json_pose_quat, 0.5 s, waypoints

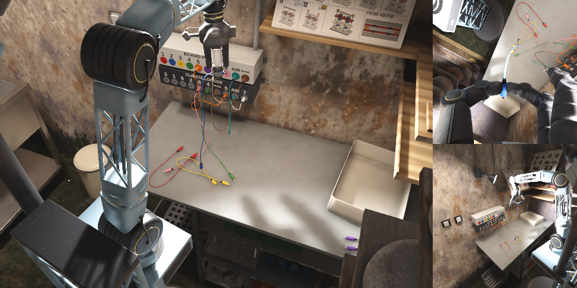R 588 33 562, -12 -15 -98, 82 54 -18, 5, tips 0 -17 156, 30 95 176, 0 11 160, -30 94 177. Base. Camera -249 -486 1239, 59 37 -72, 52 -85 -2
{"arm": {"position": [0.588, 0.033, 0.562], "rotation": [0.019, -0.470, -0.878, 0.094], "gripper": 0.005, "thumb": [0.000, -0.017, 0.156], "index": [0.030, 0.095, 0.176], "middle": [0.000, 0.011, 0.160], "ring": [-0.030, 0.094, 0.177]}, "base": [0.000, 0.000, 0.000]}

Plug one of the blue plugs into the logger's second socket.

{"arm": {"gripper": 0.000, "thumb": [0.000, 0.001, 0.146], "middle": [0.000, -0.018, 0.138]}}
